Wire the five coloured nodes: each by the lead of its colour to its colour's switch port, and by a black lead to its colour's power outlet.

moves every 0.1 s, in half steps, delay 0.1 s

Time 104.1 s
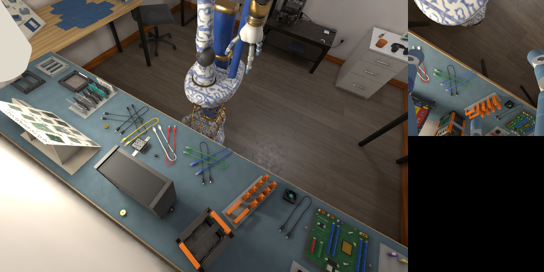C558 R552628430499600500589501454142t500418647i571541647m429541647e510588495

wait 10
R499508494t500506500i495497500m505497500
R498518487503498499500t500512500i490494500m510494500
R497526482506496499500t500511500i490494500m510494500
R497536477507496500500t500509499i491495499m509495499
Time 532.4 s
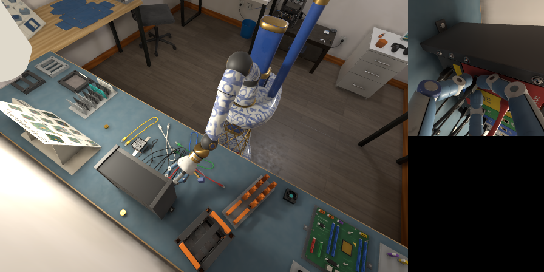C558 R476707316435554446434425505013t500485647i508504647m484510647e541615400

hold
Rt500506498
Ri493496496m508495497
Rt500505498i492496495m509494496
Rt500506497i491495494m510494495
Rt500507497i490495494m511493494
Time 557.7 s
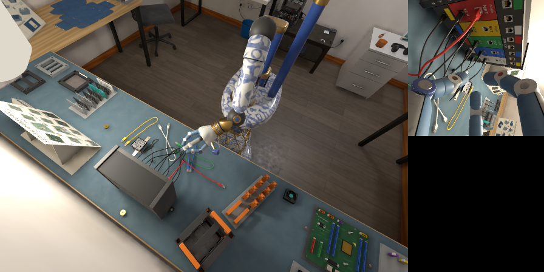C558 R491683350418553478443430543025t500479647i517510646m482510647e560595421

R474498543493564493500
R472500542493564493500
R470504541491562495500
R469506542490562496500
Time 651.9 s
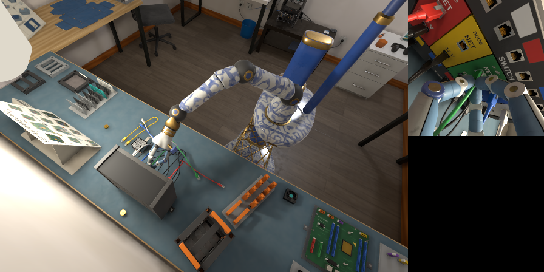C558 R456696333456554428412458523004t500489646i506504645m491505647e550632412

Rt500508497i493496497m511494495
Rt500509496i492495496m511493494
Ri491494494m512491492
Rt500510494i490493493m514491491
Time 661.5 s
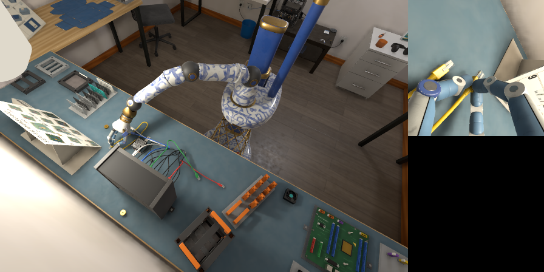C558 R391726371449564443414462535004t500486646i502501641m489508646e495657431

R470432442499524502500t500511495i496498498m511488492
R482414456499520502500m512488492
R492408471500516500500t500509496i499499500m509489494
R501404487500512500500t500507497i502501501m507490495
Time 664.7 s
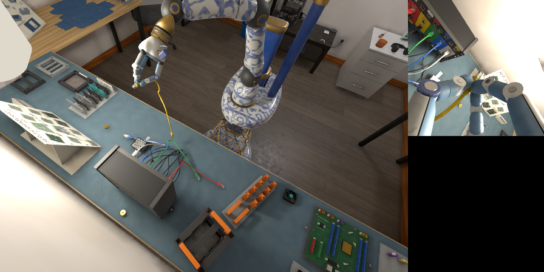C558 R456619377454563437411461525003t500487645i501500640m489507646e559589445

R582506450501492498500t500510496i499500500m510487493
R582504450501494498500t500507497i502502502m506489495
R580504450501494498500t500508496i501501501m507489494
R575504454i502502501m507489495
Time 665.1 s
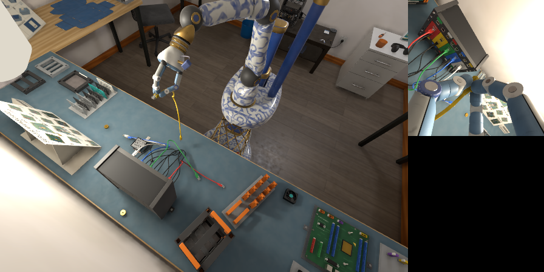C558 R471621367457564436410461521004t500486646i502501641m488507646e567588447

R568504457500496500500i501501500
R561502462t500506497i503501501m505492496
R551500466t500505498i504502502m504493497
R540500473t500504498
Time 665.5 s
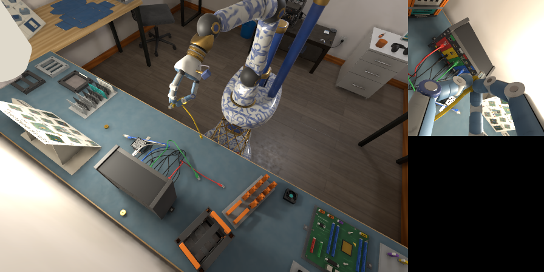C558 R486621358458564435410461519006t500486646i503502641m488507647e573588451

R531500479501498498500t500506497i501501501m506492495
R527502483t500507497i499500500m507491495
R523500486t500508496i498499499m508490494
R514500492
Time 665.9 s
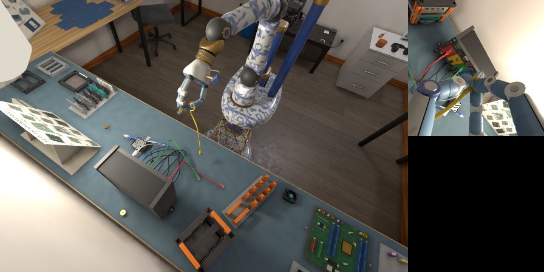C558 R492622354459564435410461519005t500486646i503502641m488507646e575588451

hold
Rt500505498i504502503m504494497
hold
Rm504493497
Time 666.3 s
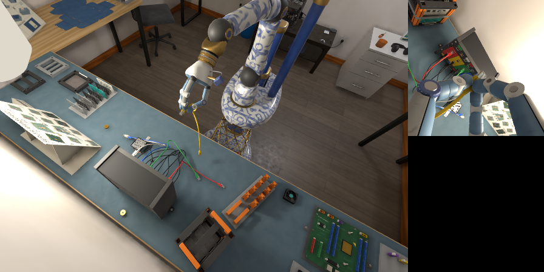C558 R493622354459564435410461519005t500486646i503502641m488508646e575588451

Rt500506497i502501501m505492496
Rt500507496i500500499m507491495
Rt500508496i499499499m508490495
hold
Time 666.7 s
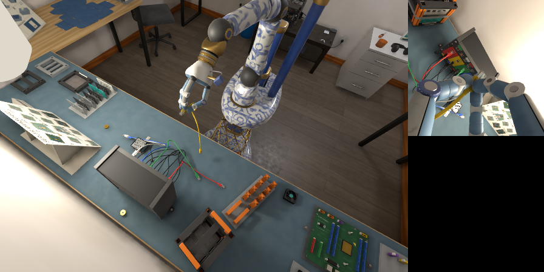C558 R493622354459564435410462519005t500486646i503502641m488507646e575588451

Rt500506497i501501501m506492495
Rt500505498i504502503m504493497
Ri504503502
Ri503502502
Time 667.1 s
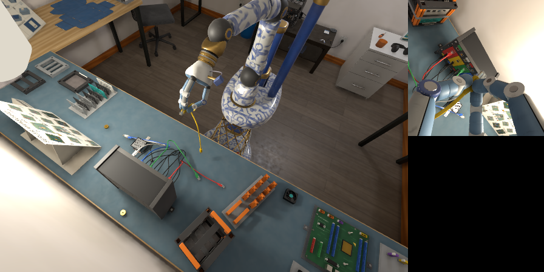C558 R493622354459564435410462519006t500486646i503502641m488507646e575588451

Ri501501501m505492496
Rt500506497m506492495
Rt500508496i499499499m508491494
Rm508491495
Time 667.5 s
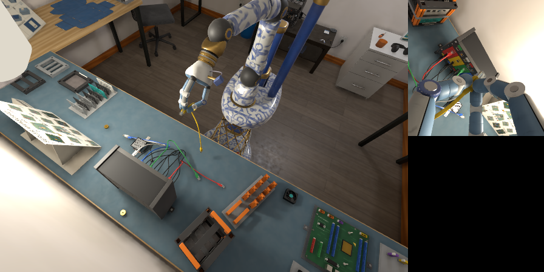C558 R493622354459564435410462519005t500486646i503502641m488507646e575588451

hold
Rt500506498i502501502m505493497
Rt500505498i504502503m504494497
Rt500504498
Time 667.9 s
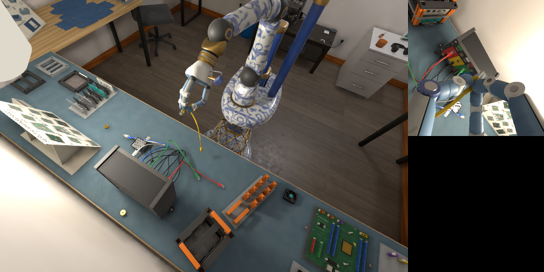C558 R493622354459564435410462519005t500486646i503502641m488508646e575588451

Rt500505497i502502501m504493496
Rt500506497i501501501m505492496
Rt500507497i499500500m507491496
Rm508491495
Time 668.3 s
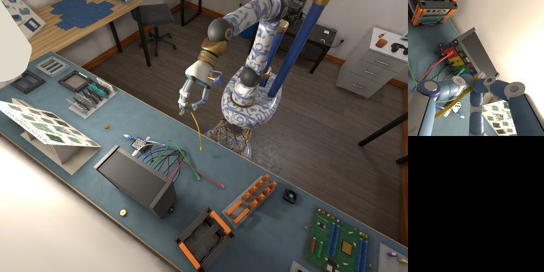C558 R493622354459564435410462519005t500486646i503502641m488507646e575588451

hold
hold
hold
hold
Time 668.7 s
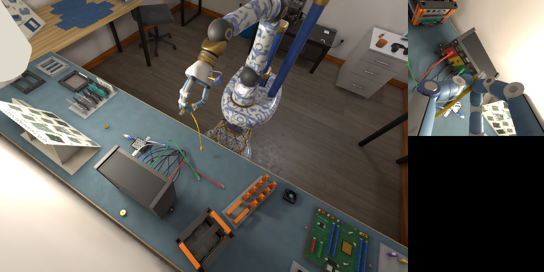C558 R493622354459564435410462519005t500486646i502501641m488507646e575588451

hold
hold
B500504500
B501512500
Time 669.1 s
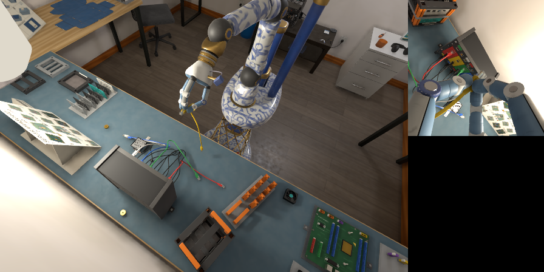C558 R493622354459564435410462519005t500486646i502501641m488507646e575588451

Ri500499499m507491495 B502524500
B503536500
Rt500506498i502501501m504493497 B504543501
Rt500505498i504503503m504494497 B504547501
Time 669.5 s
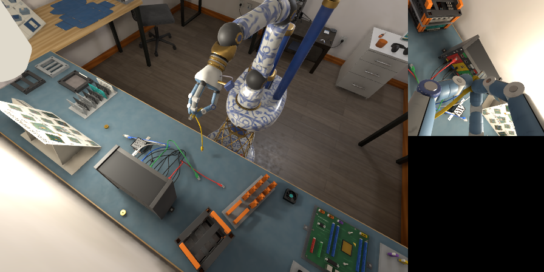C558 R505622346459564435410462518005t500486646i502501640m488507646e587588444

B504547500
Rm504494497 B504545500
Rt500506497i501501501m505493496 B503537500
Rt500507496i499500499m507492495 B502528500
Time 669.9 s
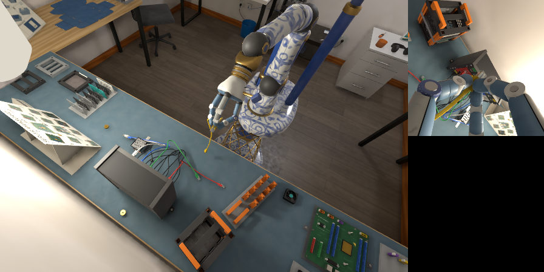C558 R521622336459564435410461518006t500486646i503502641m488508647e603588434

Ri499499499m508491495 B501515500
Rt500508496i498499499
Rm508491495
Rt500505498i502502502m504493497
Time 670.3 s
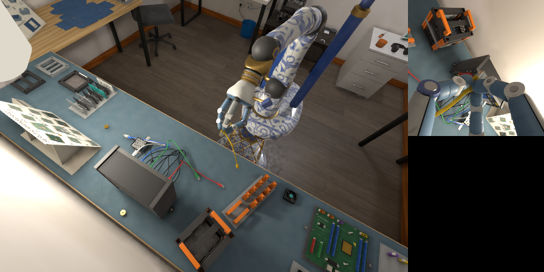C558 R523622334459564435410462518005t500486646i502501640m488508646e606588432

Rt500506497i501501501m506492496
Rt500508497i499500500m508491495
hold
hold
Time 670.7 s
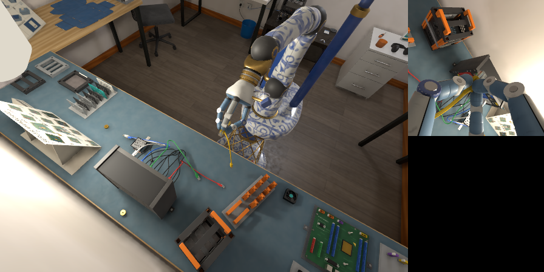C558 R523622334459564435410462518005t500486646i502502641m488508646e606588432

Ri499499499
hold
hold
hold
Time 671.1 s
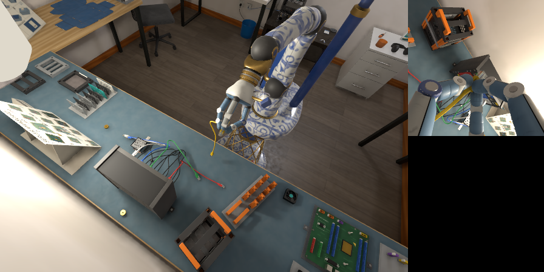C558 R524622334459564435410462518004t500486646i502501640m488508646e606588432

hold
hold
hold
hold
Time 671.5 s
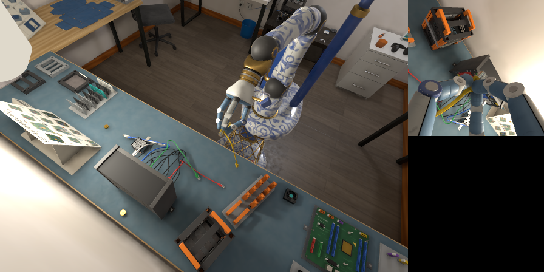C558 R524622334459564435410462518004t500486646i502501640m488508646e606588432

hold
hold
hold
hold
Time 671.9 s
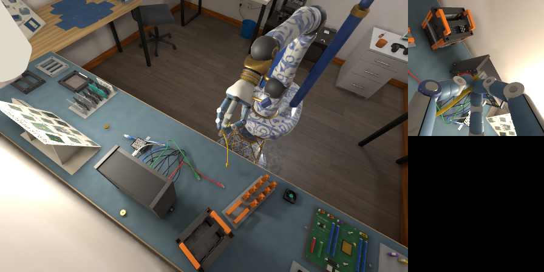C558 R524622334459564435410462518004t500486646i502501640m488508646e606588432

Rm508490495
R500502500503500499500
R500512500508502495500
R497524501514502492500t500505497i502502502m505492496
